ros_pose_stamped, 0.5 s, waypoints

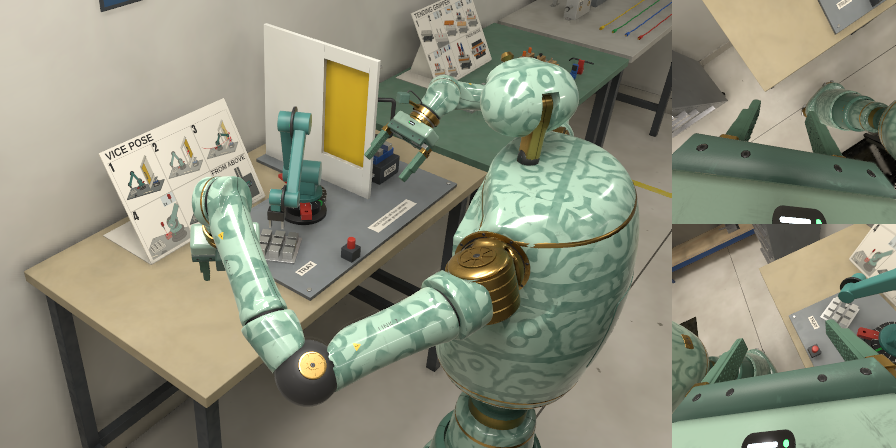R 380 -247 1159, 36 67 -65, 88 -47 1, 110. L 477 297 1196, 18 -31 -93, -87 -50 0, 63. Base. Camera -80 1169 2013, 31 -76 -57, -91 -40 4
right_pose: {position: {x: 0.3802, y: -0.2471, z: 1.1587}, orientation: {x: -0.778, y: -0.468, z: -0.362, w: 0.213}}
right_gripper: {position: 0.1100}
left_pose: {position: {x: 0.4769, y: 0.2967, z: 1.1963}, orientation: {x: 0.851, y: -0.493, z: 0.157, w: 0.090}}
left_gripper: {position: 0.0633}
base: {forward: 0.0000, left: 0.0000, turn_left: 0.000}

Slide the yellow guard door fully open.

right_pose: {position: {x: 0.3796, y: -0.2482, z: 1.1585}, orientation: {x: -0.777, y: -0.464, z: -0.365, w: 0.219}}
left_pose: {position: {x: 0.4770, y: 0.2960, z: 1.1973}, orientation: {x: 0.851, y: -0.493, z: 0.157, w: 0.089}}
base: {forward: 0.0348, left: -0.1522, turn_left: -0.108}
